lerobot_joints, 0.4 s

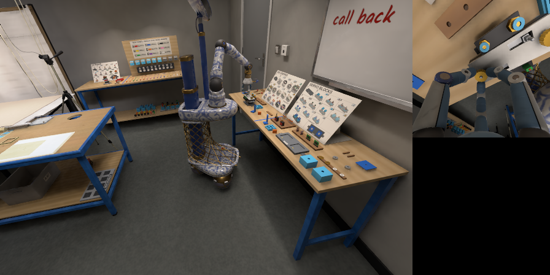R joints -92 34 -48 113 35 48 156, 307 337 810, -1 1 -100, -68 -74 0, 23, tips 0 -19 146, 16 10 146, -17 10 147. Torso joints 430. Base. Camera 321 -1417 1392, -23 82 -53, 97 21 -9
{"j1.pos": -91.6, "j2.pos": 33.9, "j3.pos": -48.1, "j4.pos": 113.5, "j5.pos": 35.2, "j6.pos": 48.0, "j7.pos": 156.3, "grip.pos": 16, "thumb_x.pos": 0.0, "thumb_y.pos": -19.5, "thumb_z.pos": 146.1, "index_x.pos": 16.2, "index_y.pos": 9.5, "index_z.pos": 145.9, "middle_x.pos": -17.3, "middle_y.pos": 9.5, "middle_z.pos": 146.6, "t1.pos": 429.8, "forward.pos": 0.0, "left.pos": 0.0, "turn_left.pos": 0.0}

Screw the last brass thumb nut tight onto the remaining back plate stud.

{"j1.pos": -90.8, "j2.pos": 32.2, "j3.pos": -47.0, "j4.pos": 113.8, "j5.pos": 33.5, "j6.pos": 47.6, "j7.pos": 151.0, "grip.pos": 18, "thumb_x.pos": 0.0, "thumb_y.pos": -20.5, "thumb_z.pos": 146.1, "index_x.pos": 17.2, "index_y.pos": 10.5, "index_z.pos": 145.9, "middle_x.pos": -18.7, "middle_y.pos": 10.0, "middle_z.pos": 146.1, "t1.pos": 429.8, "forward.pos": 0.0, "left.pos": 0.0, "turn_left.pos": 0.0}
